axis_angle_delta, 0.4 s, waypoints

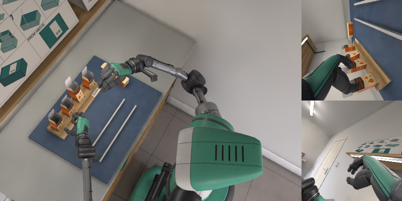R 532 -112 1250, 32 83 -45, 32 35 88, 14, tips 15 32 124, 24 61 125, 6 61 125, -10 40 66, -22 39 60. L 636 -6 990, 84 -7 -54, 8 100 -1, 56, tips 15 -11 124, 23 -82 125, 6 -82 125, -10 -41 66, -21 -39 59. Base. Camera 274 420 2336, 6 -47 -88, -90 -41 16

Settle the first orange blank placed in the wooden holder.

right position: 0.1 -0.1 -0.1; rotation: 0.45 0.80 -0.41 0.1; gripper: 1.4; thumb: 0.1 0.0 0.0; index: 0.0 0.0 0.0; middle: 0.0 0.0 0.0; ring: 0.0 0.0 0.0; little: 0.0 0.0 0.0
left position: -0.2 -10.4 1.8; rotation: 0.22 0.98 0.00 5.7; gripper: 5.6; index: 0.0 0.0 0.0; middle: 0.0 0.0 0.0; ring: 0.0 0.0 0.0; little: 0.1 0.0 0.1
base: 0.0 0.0 0.0
